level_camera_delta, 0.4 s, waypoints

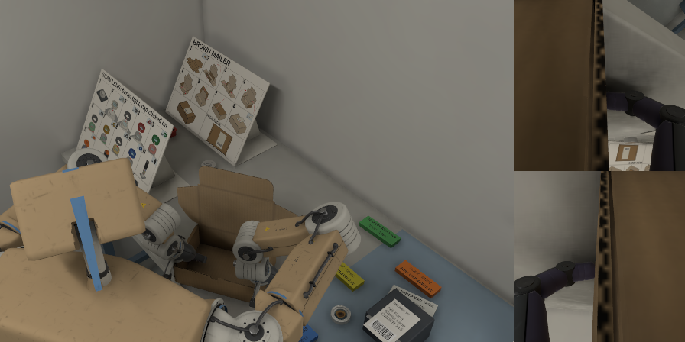R 28 1179 947, 17 83 53, -95 0 30, 4, tips 0 -10 130, 0 10 130. L -186 1180 1020, 18 84 52, -95 1 32, 5, tips 0 11 128, 0 -11 129. Base. Camera 1983, 0 65 76, 100 0 0

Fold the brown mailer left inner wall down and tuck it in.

R500501500498501501504t500497500i500503500 L500500499498499502505t500503500i500497500 B500500500
